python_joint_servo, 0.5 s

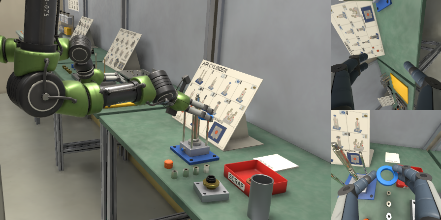R joints -12 -15 106 43 -43 48, 547 -99 190, 88 -3 -47, 8 -98 19, 37, tips 0 -27 145, 12 22 145, -12 32 147. L joints -18 -37 129 -21 -83 13, 364 225 188, 82 14 -56, -57 29 -77, 80, tips 0 49 145, 12 -47 147, -12 -48 147. Torso joints 833. Base. Camera -93 -1100 569, 43 85 -30, 90 -44 4
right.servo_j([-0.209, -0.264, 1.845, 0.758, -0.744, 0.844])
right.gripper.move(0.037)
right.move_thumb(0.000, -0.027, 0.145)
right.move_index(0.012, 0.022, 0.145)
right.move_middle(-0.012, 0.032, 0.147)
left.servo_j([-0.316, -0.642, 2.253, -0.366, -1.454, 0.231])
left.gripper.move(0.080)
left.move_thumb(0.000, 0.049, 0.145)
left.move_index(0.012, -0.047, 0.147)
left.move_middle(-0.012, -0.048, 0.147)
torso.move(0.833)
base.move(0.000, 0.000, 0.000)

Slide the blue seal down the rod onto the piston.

right.servo_j([-0.406, -0.115, 1.927, 0.452, -0.833, 1.241])
right.gripper.move(0.023)
right.move_thumb(0.000, -0.021, 0.144)
right.move_middle(-0.012, 0.021, 0.145)
left.servo_j([-0.317, -0.643, 2.254, -0.366, -1.454, 0.232])
